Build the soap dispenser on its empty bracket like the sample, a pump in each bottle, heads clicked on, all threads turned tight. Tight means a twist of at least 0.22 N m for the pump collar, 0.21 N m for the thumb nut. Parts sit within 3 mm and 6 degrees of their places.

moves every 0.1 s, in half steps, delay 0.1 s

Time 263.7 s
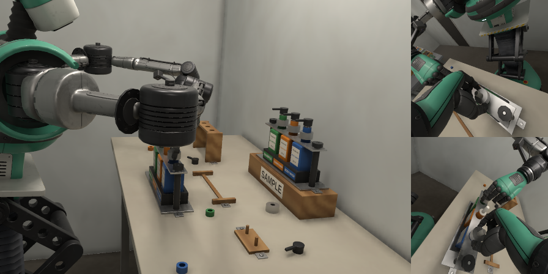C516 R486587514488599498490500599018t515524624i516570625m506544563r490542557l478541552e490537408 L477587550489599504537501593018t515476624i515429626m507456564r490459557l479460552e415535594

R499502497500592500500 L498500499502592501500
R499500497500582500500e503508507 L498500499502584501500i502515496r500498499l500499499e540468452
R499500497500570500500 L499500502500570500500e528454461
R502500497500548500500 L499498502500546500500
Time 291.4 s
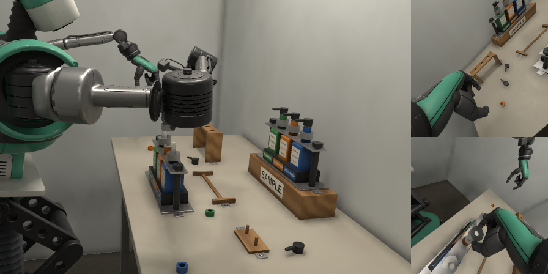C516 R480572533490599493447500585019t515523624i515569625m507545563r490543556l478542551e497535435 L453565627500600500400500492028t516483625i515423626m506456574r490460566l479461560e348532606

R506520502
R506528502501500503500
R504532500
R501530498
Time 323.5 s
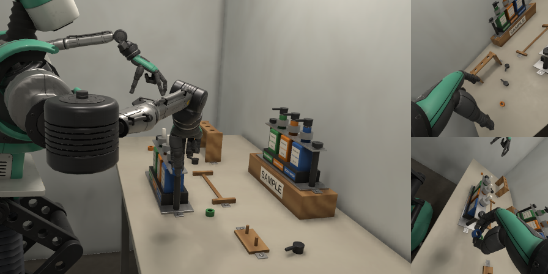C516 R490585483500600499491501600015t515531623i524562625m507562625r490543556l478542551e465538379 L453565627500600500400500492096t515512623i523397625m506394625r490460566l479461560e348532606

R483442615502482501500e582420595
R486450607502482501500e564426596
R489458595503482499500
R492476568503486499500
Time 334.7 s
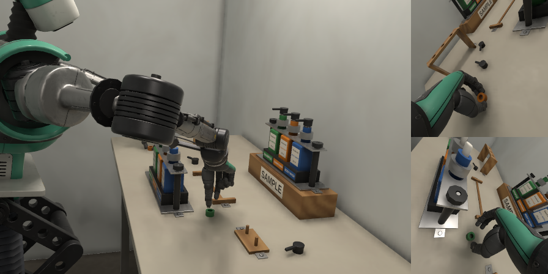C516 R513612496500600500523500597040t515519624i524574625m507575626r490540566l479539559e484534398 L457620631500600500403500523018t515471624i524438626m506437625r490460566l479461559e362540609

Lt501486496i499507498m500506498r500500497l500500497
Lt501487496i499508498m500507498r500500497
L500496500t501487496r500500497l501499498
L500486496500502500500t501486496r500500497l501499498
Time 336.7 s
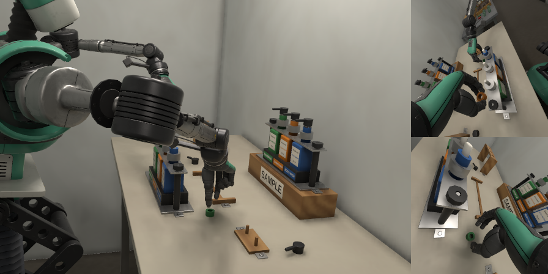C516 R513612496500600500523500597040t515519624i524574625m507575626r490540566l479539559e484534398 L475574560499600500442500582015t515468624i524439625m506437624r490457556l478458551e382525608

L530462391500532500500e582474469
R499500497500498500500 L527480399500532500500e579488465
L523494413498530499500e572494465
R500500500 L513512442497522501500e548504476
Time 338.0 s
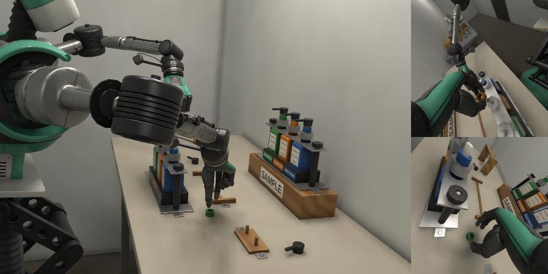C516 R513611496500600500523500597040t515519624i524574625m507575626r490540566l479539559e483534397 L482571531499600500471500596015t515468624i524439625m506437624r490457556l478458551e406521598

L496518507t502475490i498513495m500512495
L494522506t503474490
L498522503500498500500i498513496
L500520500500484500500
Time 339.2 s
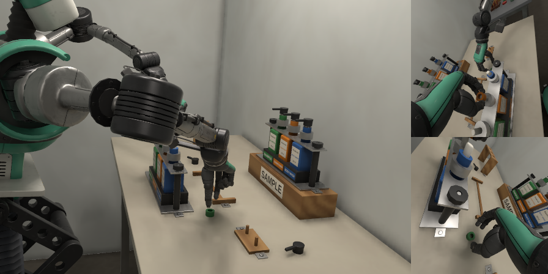C516 R513612496500600500523500597040t515519624i524574625m507575626r490540566l479539559e484534398 L481579532500600500414500550013t512467623i524440625m506437625r490457556l478458551e397506597

L501504498500426500500t507477491m500512495e524452456
L501504498500426500500t506478492i497511496m500511496
L503504499500430500500t507479492m500510496
L501504498500454500500
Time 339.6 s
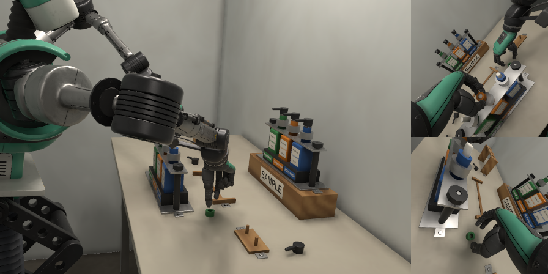C516 R513611496500600500523500597040t515519624i524574625m507575626r490540566l479539559e484534398 L481580532500600500400500493013t513467624i524440625m506437625r490457556l478458551e403495586

L500504500t507480493i498510496
Li498512495
Lt503479492
Lt502478491i498513495
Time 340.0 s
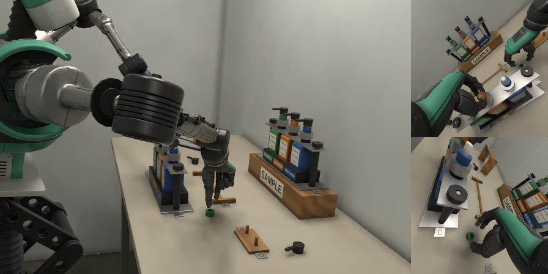C516 R513612496500600500523500597040t515519624i524574625m507575626r490540566l479539559e484534398 L481581532500600500402500479014t517467624i524438625m505438625r490457556l478458551e405495585

Lt502476490i498514495m500510496
L500500500500502500500t503475490i497515495
L499500502498516499500t503475490m500511495e486502510
L498500503497534498500
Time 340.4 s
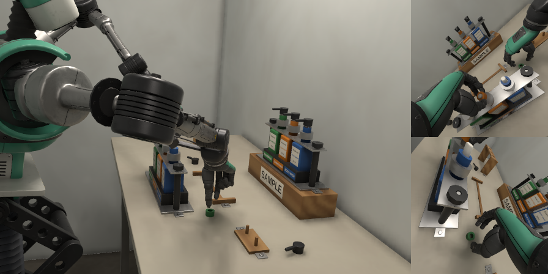C516 R513612496500600500523500597040t515519624i524574625m507575626r490540566l479539559e484534398 L481581532500600500402500480013t516467623i524438625m505438625r490457556l478458551e405495585

L498504503498556499500
L500508504498572499500t502476490e473526535
L501510503498576499500e482532531
L502508501498572499500t502477491m501510496e491558540
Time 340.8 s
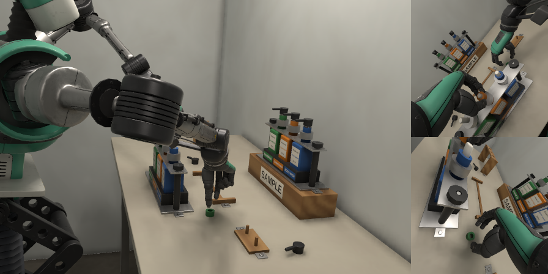C516 R513611496500600500523500597040t515519624i524574625m507575626r490540566l479539559e484534398 L481582533500600498403501524013t517467624i523438626m505438624r490457556l478458551e398500593

L500512500500570500500e498596551
L499514502499572502500t499476490i498516494e506624549
L500514504501576503500e518610528
L501514503501580503500e529580507
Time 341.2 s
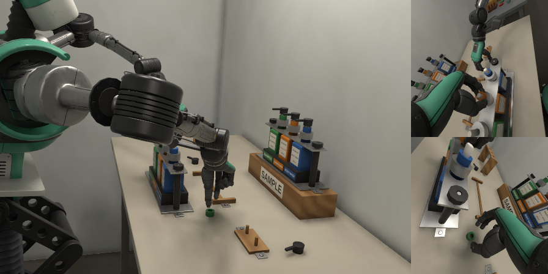C516 R513612496500600500523500597040t515519624i524574625m507575626r490540566l479539559e484534398 L481583533500600498428501569014t518467624i523438625m506438624r490457556l478458551e399521601

L500508500499582502500e539556492
L498504499499584502500e548544481
L498502499499570502500
L498502499499538502500t499477491i498515495
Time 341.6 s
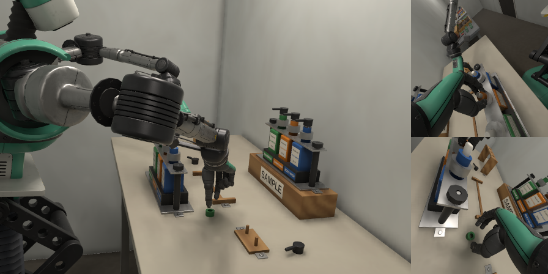C516 R513612496500600500523500597040t515519624i524574625m507575626r490540566l479539559e484534398 L482584533499600499472501596014t517467624i524438625m506438625r490457556l478458551e406529600

hold
L497502501
hold
Lt498478492i497514495
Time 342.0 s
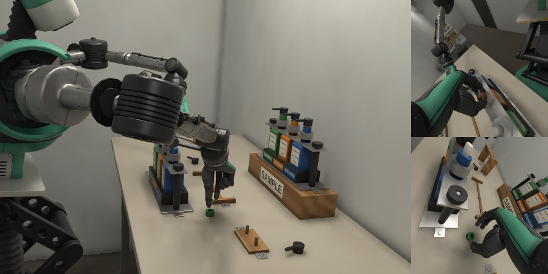C516 R513611496500600500523500597040t515519624i524574625m507575626r490540566l479539559e484534398 L482584533499600498488502599014t517467624i524438626m506438625r490457556l478458551e409531598

hold
R500508500 Lt499488496i498507498m500505498
R499524502 Lt501499500i500501500m500501500
R497536501t500505500i500495500m500494499 Lt501500500i500499500m500499500
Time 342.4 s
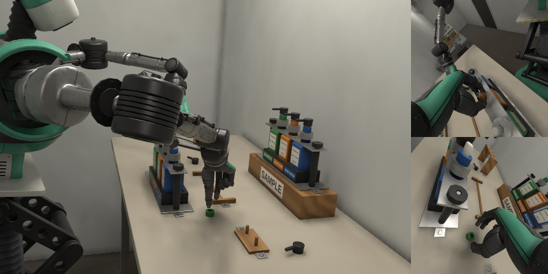C516 R513613496500600500523500597040t515519624i524574625m507575626r490540566l479539559e484534398 L481584533498600498488502599015t516468624i524438626m506437625r490457556l478458551e409531598

R499540502t500510500i500489500m500489499 Lt501501500i500498500m500499500
R500534500t500511500i500488500m500487500 Lt500501500i500498500m500498500
R500518500t500509500i499495500m500495500 Lt500502500i500497500m500497500
Rt500503500i499496500m500496500 Lt499508500i500491500m500492500r500501502l500501502
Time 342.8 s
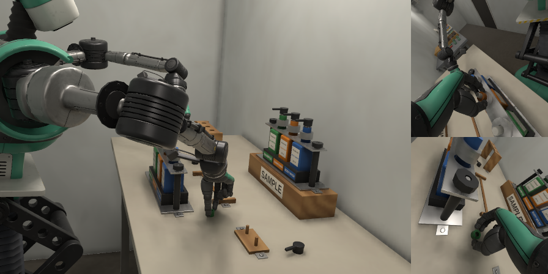C516 R513620496500600500523500597022t515527624i524565625m507565625r490540566l479539559e485536400 L482584533498600498488502599018t517470624i524437625m506436625r490457556l478458551e409531598

Rt500500499 Lt499507500i500490500m500491500r500502506l500501503
Rt501506498i499494498m499495498r500500499l500500499 Lt499505500i500490500m500492500r500502504l501503504
Rt502514496i499492497m499493497r500500497l500500497 Lt499502500i500496500m500494500r500503504l501501505
Rt502516495 Li500501500m500495501r500502504l500500503
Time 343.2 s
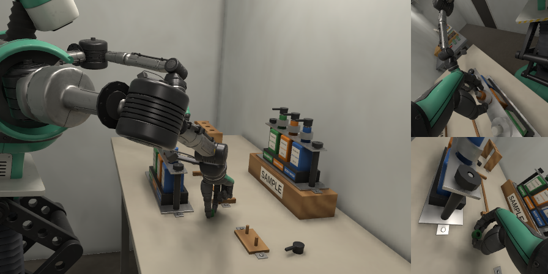C516 R513620496500600500523500597018t515529624i523562626m506562625r490540566l479539559e485536400 L481584533498600498488501599033t516476624i524427625m506429624r490459560l478460554e409532598

Rt502516495i499492498m500494498r500500497 Li500503500l500500503
Rr500500497l501501498 Lm500502501
Rt501514496m500493498l501501498 Lm500504500r500500502l500500502
Rm500493497r500500497l500501498 Lm500504500
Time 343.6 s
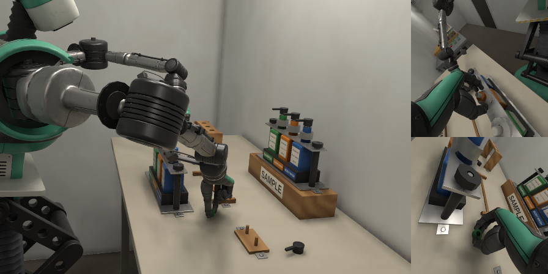C516 R513620496500600500523500597015t515531623i524562625m506561625r490540562l479540556e485536400 L481584533498600499488501599035t516477624i524429625m506425625r490461564l478461558e409532598

R500492500 L500494500r500499501
R499478502r500501497l500500498 L500482500r500499501
R494454506500494500500 L499462502501498498500m500501500
R489428514500486500500r500501498l500501498 L498442506501494498500
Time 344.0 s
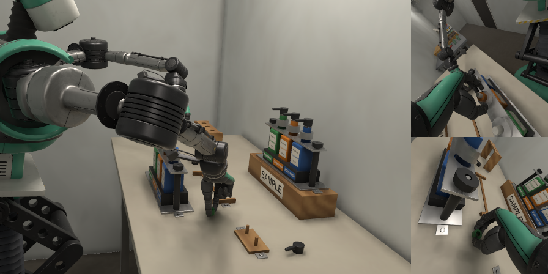C516 R513619496500600500523500597015t515531624i524561625m506561625r490540559l479541554e485536400 L481583533498600499488501599033t515477624i524429625m506428625r490460565l478460559e409531598

R481408530500480500500 L491434521500484500500t500506500i500494500m500495500e474468512
R470402547500472500500 L483440549500470500500m500494500e446468525
R458406561499466502500t500515496r500501499l500500499 L476454575500460500500e423478534
R451412573500464500500 L472468591500456500500e417488532
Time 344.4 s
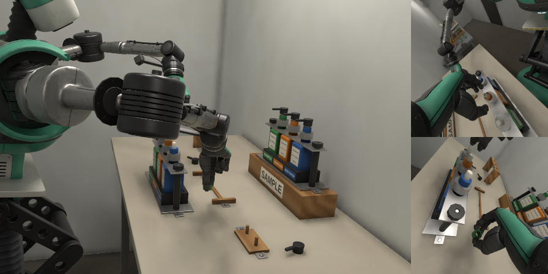C516 R509601502500600500508500600015t515531624i524561625m506561625r490541557l478542552e485532400 L480570538499600499476501597041t515481624i524424625m506425625r490460566l478460559e403525601

R447422578500462500500 L469478596499456502500e412494529
R445428581500460500500r499501499 L469482599500458500500
R443438582499460502500 L469490599502458501500
R442444586500458500500e524478592 L468492601502458501500
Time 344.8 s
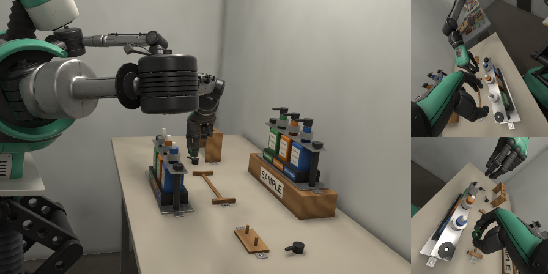C516 R498584518501600500480500598015t514531624i524561625m506561625r490542556l478541551e491525413 L474565558500600498447501585045t515483624i524423625m506423625r490460566l478460559e384524607

R441452588500458500500e518478597 L468494601502458501500
R440456590500456500500e513486606 L468496601500458500500
R440464585502456501500e507498607 L468496601500458500500
R445480579502458501500e501504603 L468500601502458501500
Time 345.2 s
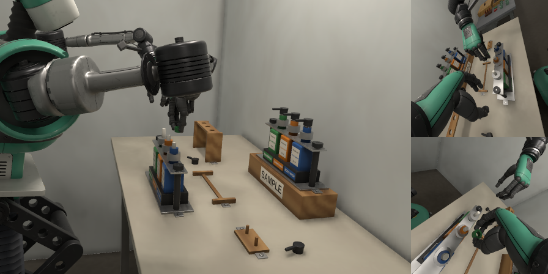C516 R486573537501600499450501587015t514531624i524561625m506561625r490542556l478542551e495521434 L467563580500600498423501564045t515483624i524423625m506423625r490460566l478460559e368527609

R457492563502464501500 L468500601503458499500
R472506539500474500500 L468502601502458501500
R486508517500484500500 L470502599502458501500
R495506504 L471504598502456501500
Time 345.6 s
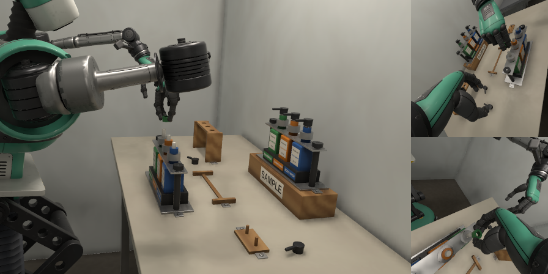C516 R476571550500600500429500571015t514531624i524561625m506561625r490542556l478542551e495523452 L460564602500600499407501537045t515483624i524423625m506423625r490460566l478460559e356530608

L472502591502456501500
L474502581502460501500
L481502564503466499500
L488502540503474499500
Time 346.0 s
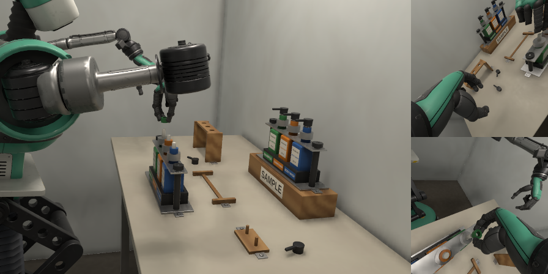C516 R475572551500600500427500569015t514531624i524561625m506561625r490542556l478542551e494523453 L454564623500600499400500503045t515483624i524423625m506423625r490460566l478460559e349533607

L494500520502484501500
hold
hold
hold
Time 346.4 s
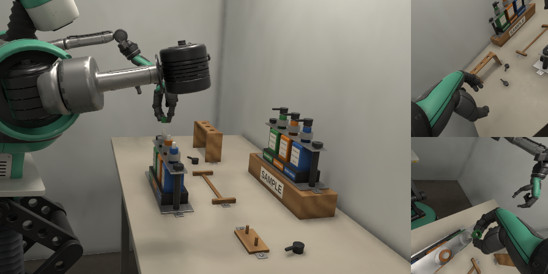C516 R475572551500600500427500569015t514531624i524561625m506561625r490542556l478542551e494523453 L453565627500600500400500493045t515483624i524423625m506423625r490460566l478460559e349533607

hold
R499508502498500503500t502518494i498490496m500492497
R499516502497500505500t503524491i498486495m499489496
R497520501t503525490m499489495
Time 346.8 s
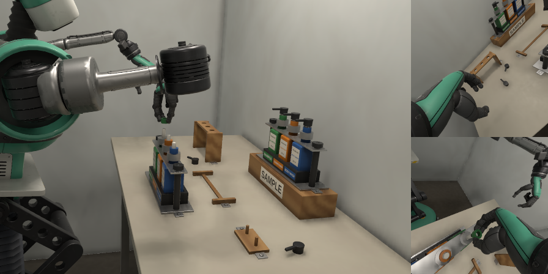C516 R475573551499600499427500569015t514531624i524561625m506561625r490542556l478542551e495524454 L453565627500600500400500493045t515483624i524423625m506423625r490460566l478460559e349533607

R498518499499502502500t503527490i498485495m499487495
R500516500500516500500t503525490m500487494r500501500
R500516500500534500500t502524491e502486475
R501512498500556500500t502520493i496489496m501488495e498464466
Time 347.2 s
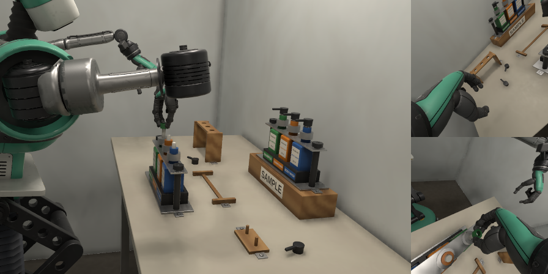C516 R475577551498600498433500574012t515533623i525559625m505561626r490543556l478542551e495526453 L453565627500600500400500493045t515483624i524423625m506423625r490460566l478460559e349533607

R501506498502574501500t501513496i497492497m501492496l500501499e494444461
R499504497503580499500t501509498i497494498m501494498
R498508499502580501500t502506499i498495499m500494498e469410489
R500508500502576501500i498496499m500494498l501500500e448388514
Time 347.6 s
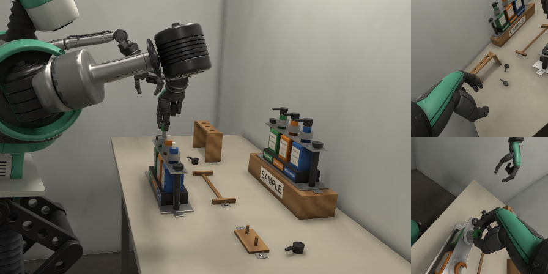C516 R475579551497600500480499598015t513531624i524559625m506562626r490543556l478542550e493515446 L453565627500600500400500493045t515483624i524423625m506423625r490460566l478460559e349533607

R500504500500572500500t502509498e435386532
R499506497500570500500t504507498i499498499m500495498e443420537
R501510498500572500500e467464533
R504510498499574502500t505509498m500493497e476482537
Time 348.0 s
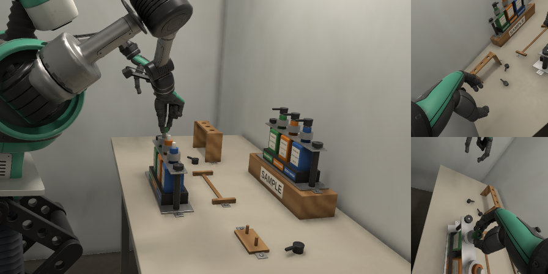C516 R475580551498600502531499595015t512531624i524559625m506562626r490543556l478542550e482494451 L452565627500600500400500493045t515483624i524423625m506423625r490460566l478460559e349533607

R504510498499578502500t505512497i499495498m500491496l500499501e477488547 L503500499
R502508501500570500500t504520494i498490497m499488495r500499501e492504542
R497504501501542498500t503525491i497488495m499487494e501510524
hold
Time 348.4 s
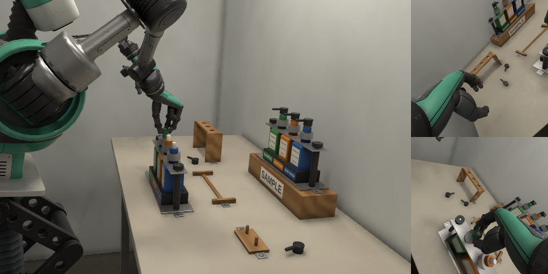C516 R476581550499600503573499569014t514531624i524559625m506561625r490543556l478541551e478492458 L453565627500600500400500493045t515483624i524423625m506423625r490460566l478460559e349533607

R501502498t505523492i498490496r500501499
hold
Rt505522493m500488495
Rt505520493i497491497m500489495
R500502500500494500500t505518494i497492497m500490496l501501499
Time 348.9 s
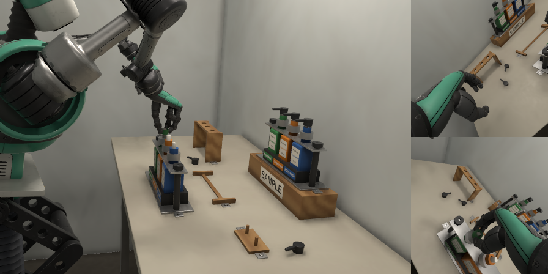C516 R476581550499600503575498567013t514531624i525559625m506561625r490543556l478541551e478492460 L453565627500600500400500493045t515483624i524423625m506423625r490460566l478460559e349533607

R500502500498478499500t505517495i498493498
R500504500499460497500t504516495m500491496
R500508500499440497500
R499512497500426500500t501514495m500492497e529526459
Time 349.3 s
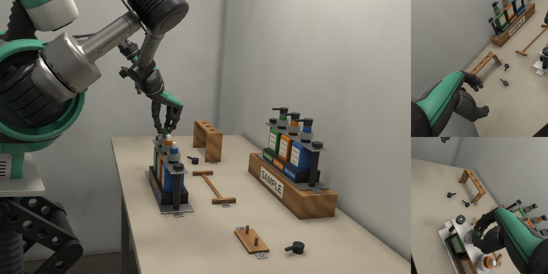C516 R476581551500600503563498577014t516531624i524560625m506561625r490543556l478542551e480494457 L453565627500600500400500493045t515483624i524423625m506423625r490460566l478460559e349533607

R499514497499424502500t498516495i498491497
R498518499499428502500t497521492i497487495m500490496e539554468
R498518499499432502500t496524491i497485494m500488495e557598467
R502508501502432501500e559628467
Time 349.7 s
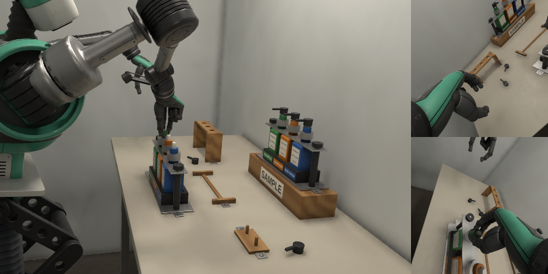C516 R475584550499600502509498600013t517532624i524560625m506561625r490543556l478542550e490506447 L453565627500600500400500493045t515483624i524423625m506423625r490460566l478460559e348533606

R504504498500428500500t499522492i497487495e545624481 Le500496500
R502504497499424502500t498521492m500489495
R499504497499420502500t498519493i497489496m500490495
R498506499499416502500t497518494i498489496m500491496
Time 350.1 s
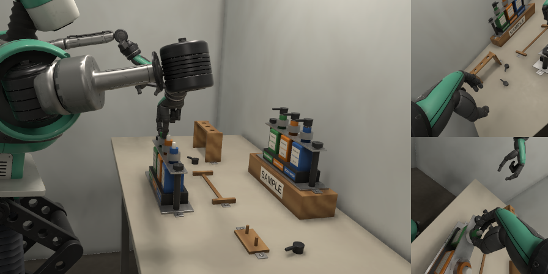C516 R475584550498600501464498593013t517532624i524560625m505560625r490543556l478542550e496524446 L453564627500600500400500493045t515483624i524423625m506423625r490460566l478460559e348532606

R498504499499434502500t497517494
R498502499499466502500t498518494
Rm501490496
hold
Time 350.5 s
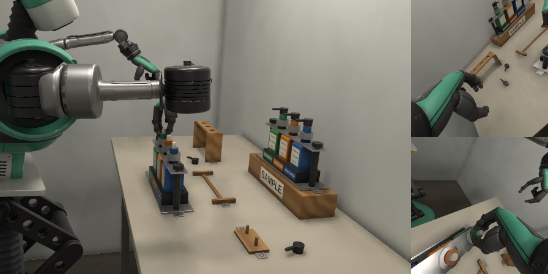C516 R475584550497600501427498569013t516532624i524560625m505561625r490543556l478542550e496533452 L453565627500600500400500493045t515483624i524423625m506423625r490460566l478460559e348532606

hold
hold
R501502498t498514496i498492498m500492497 L503502499500490500500
Rt499505499i499497499m500497499 L505508496500480500500t500498500i500503500m500503500
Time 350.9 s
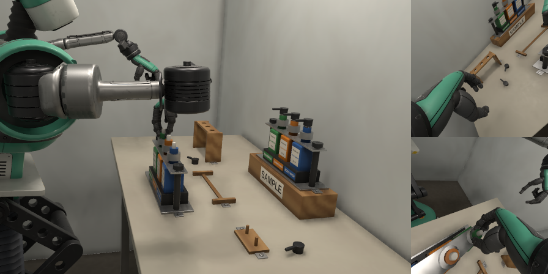C516 R475584550497600501427498568014t516531624i524560625m506561625r490543556l478542550e496534453 L453565627500600500400500493045t515483624i524423625m506423625r490460566l478460559e348532606

Rt500499500i500501500m500501500 L513520491500466500500t500495500i499502500m500502500
Rt500499500i500501500m500502500 L520534487500452500500t500498500i500502500m500502500
Rt500498500i500502500m500502500 L528546482500440500500t500495500i500502500m500502500
R500500500t500498500i500502500m500503500 L534554481502432501500t500501500i500501500m500501500
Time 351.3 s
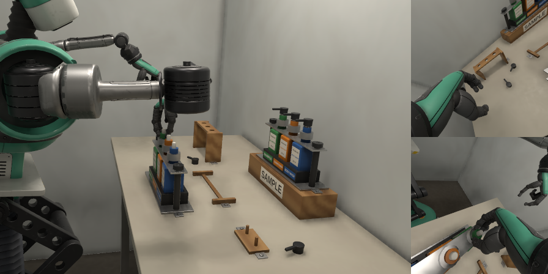C516 R475584550498600501427498568017t516530624i524562625m506562625r490543556l478542550e496534453 L455569626500600499405500469040t515480624i524425625m506425625r490460566l478460559e349533607

R498486499t500495500i500507500m500507500r500499501l500499501e499484502 L536558481503430499500e552486512
R499470497t499494500i500510500m501510500r500500503l501497503 L537560479501432498500m500499500
R505450496500504500500i500507500m501507500r500499505l500499504 L535558479501432498500
R513440487500508500500t499499500i500502500m500501500r500497505l501498506 L535562479500432500500
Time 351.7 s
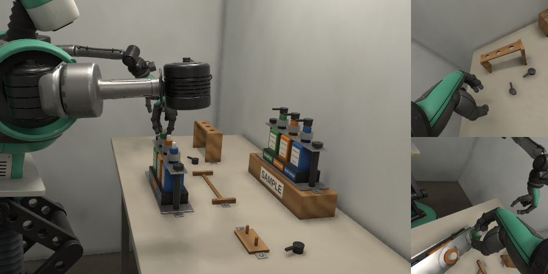C516 R475581550497600500427498568028t516525624i524568625m506569625r490543557l478541552e496531453 L463581622500600500431500428039t515480624i524426625m506426625r490460566l478460559e359531609

R534454462500512500500t500496500i500503500m500503500r500498506 L535564479500432500500
R559476438500518500500t500496500r500500503l500499504e505490429 L536564478502432501500e610502492
R576498418500520500500r500500502l500500502e503498414 L535564479503432499500e611506483
R584512409500522500500r500500502l500500502e497504408 L534562481503434499500
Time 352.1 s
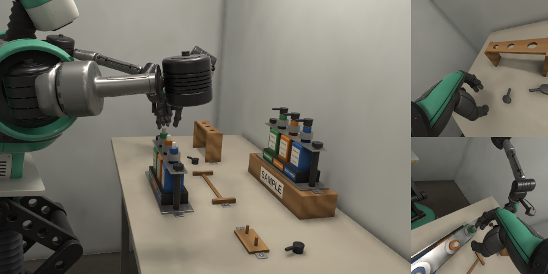C516 R482572543498600501433498574037t515521624i524573625m506573625r490541564l479539558e496528444 L470595617500600499474499403040t515481624i524426625m506425625r490460566l478460559e380531609

R586520408498520499500 L527558484500438500500
R584526409498520499500 L523552486500448500500
R583532411498520499500 L513538491500462500500
R583532411498520499500e482516432 L507522497501476498500
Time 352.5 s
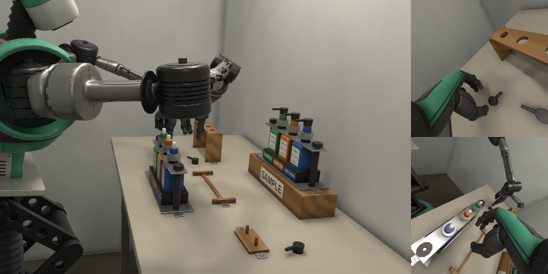C516 R503577521498600501447498585039t515520624i524574625m506575625r490541565l478539560e494532420 L477609613500600500522500402040t515481624i524426625m506425625r490460566l478460559e402537602

R584534409498518499500e481514440 L501508498
R583536411498518499500e482514450 L500502500500498500500
R583538411498518499500e482512458
R583540411498518499500
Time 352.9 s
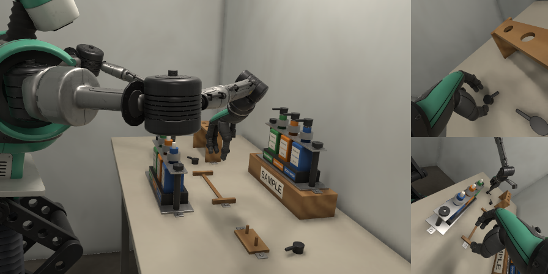C516 R519584505499600501458498591040t515520624i524574625m506575625r490541565l478539560e491534411 L477611613500600500529500404040t515481624i524426625m506425625r490460566l478460559e403538602

R582542413498518499500 L498500499
R582542413498520499500
R582542413498520499500
R580544413498518499500e498512496
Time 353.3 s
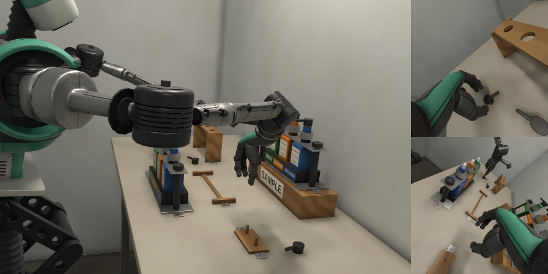C516 R536592486499600501471499596040t515520624i524574625m506575625r490541565l478539560e488538405 L477611613500600500529500404040t515481624i524426625m506425625r490460566l478460559e403538602

R580548413498520499500e502510504
R580548416499520497500
R572546425499518497500
R560544436498518499500
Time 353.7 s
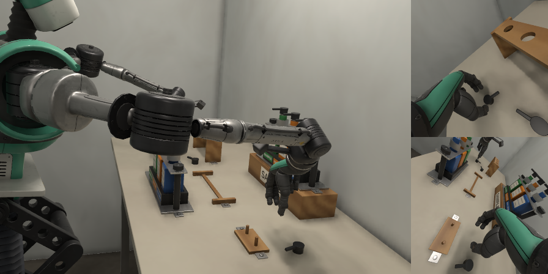C516 R554602467499600501485499599040t515520624i524574625m506575625r490541565l478539560e489541406 L477611613500600500529500404040t515481624i524426625m506425625r490460566l478460559e403538602

R541536455498514499500
R523526475498510499500
R511512490
hold
